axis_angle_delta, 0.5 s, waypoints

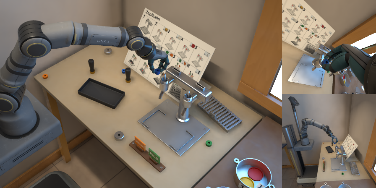R 541 -241 301, -2 -1 -100, 95 -31 -2, 15, tips 13 25 104, 20 52 106, 5 53 105. Base. Camera -179 -879 1198, 48 48 -73, 72 -70 1

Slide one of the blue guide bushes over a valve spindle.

position: 2.2 -2.2 0.4; rotation: 0.30 -0.86 -0.41 1.2; gripper: 0.1; thumb: 0.0 0.5 -0.1; index: -0.1 -0.4 -0.1; middle: 0.0 -0.1 0.0
base: 0.0 0.0 0.0
